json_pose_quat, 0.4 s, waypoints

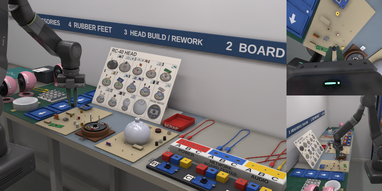R 439 -86 96, 0 1 -100, 50 -86 -1, 13. Base. Camera -630 -959 596, 84 43 -33, 45 -89 1
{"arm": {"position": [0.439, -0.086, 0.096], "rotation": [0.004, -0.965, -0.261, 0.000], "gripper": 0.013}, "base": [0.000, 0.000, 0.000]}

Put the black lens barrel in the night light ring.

{"arm": {"position": [0.409, -0.186, 0.144], "rotation": [-0.001, -0.951, -0.309, 0.002], "gripper": 0.009}}
